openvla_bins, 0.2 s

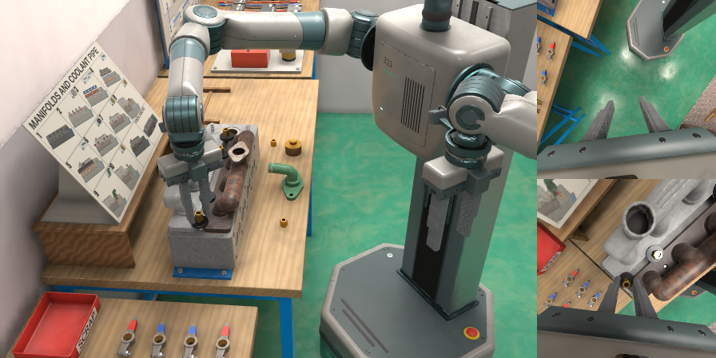R -158 78 1263, 4 80 60, 86 -34 39, 28. L 316 98 981, 4 80 60, 88 -31 35, 58. Base. Camera 970, -4 -80 -60

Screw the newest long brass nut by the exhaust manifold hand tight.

128 128 128 124 59 76 56 128 128 128 128 128 128 115 128 128 128
